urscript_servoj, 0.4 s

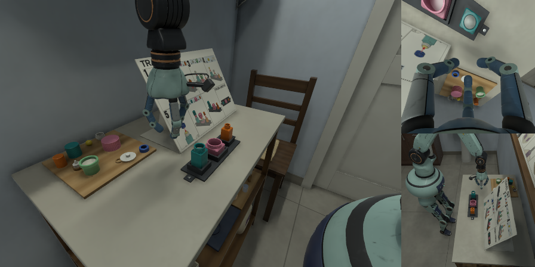R joints -2 30 114 0 29 -98, 454 13 924, 3 0 -100, -17 98 0, 37, tips 0 -27 146, 24 14 146, -22 13 146. Torso joints 317. Base. Camera 115 239 1144, 62 -60 -50, -70 -72 1
servoj([-0.0288, 0.5267, 1.9932, -0.0039, 0.5131, -1.7123])
rq_move(188)
set_thumb([0.000, -0.027, 0.146])
set_index([0.024, 0.014, 0.146])
set_middle([-0.022, 0.013, 0.146])
set_torso([0.317])
set_base([0.000, 0.000, 0.0000])

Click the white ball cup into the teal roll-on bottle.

servoj([-0.1287, 0.6758, 1.7359, -0.0091, 0.5721, -1.5615])
rq_move(184)
set_thumb([0.000, -0.028, 0.147])
set_index([0.024, 0.014, 0.147])
set_middle([-0.024, 0.014, 0.146])
